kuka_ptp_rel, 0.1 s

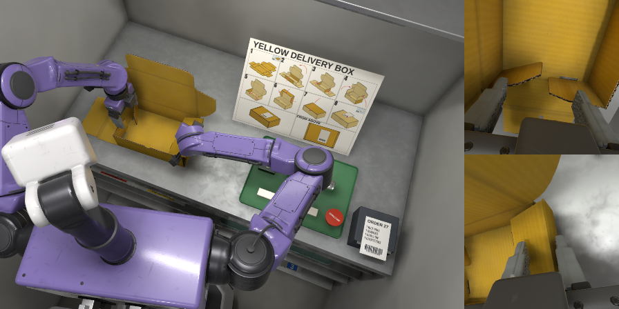R joints 78 34 79 113 -119 -80 134, 505 -37 78, 55 13 -82, -22 -93 -30, 36. L joints 124 10 18 89 -19 -47 -64, 544 191 83, 1 0 -100, -97 24 -1, 86. Torso joints 783. Base. Camera -74 -209 1186, 42 3 -91, 13 -99 3

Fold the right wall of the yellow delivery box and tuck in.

R: PTP_REL {A1 0.02, A2 -2.51, A3 -0.87, A4 -2.23, A5 2.24, A6 -3.21, A7 0.25}
R: GRIP(35.0)
L: PTP_REL {A1 0.12, A2 -0.06, A3 -0.02, A4 0.14, A5 -0.02, A6 0.06, A7 0.07}
L: GRIP(86.3)
